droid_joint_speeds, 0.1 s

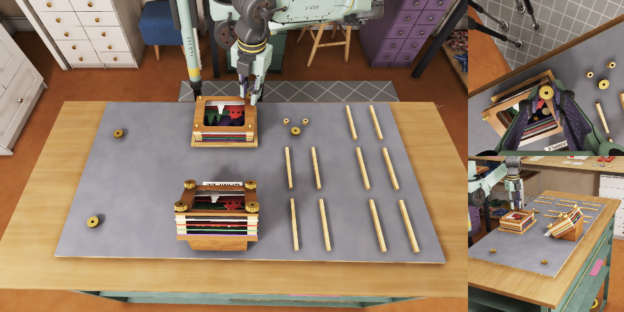R joints -71 103 52 138 52 103 144, 474 -10 957, 0 0 -100, 64 77 0, 23. Torso joints 578. Base. Camera 997 -160 1508, -52 10 -85, 22 98 -2

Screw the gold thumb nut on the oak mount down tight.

[0.04, -0.04, -0.02, -0.01, 0.01, 0.06, 0.35, 0.68, -0.002, 0.000, 0.000, 0.00]
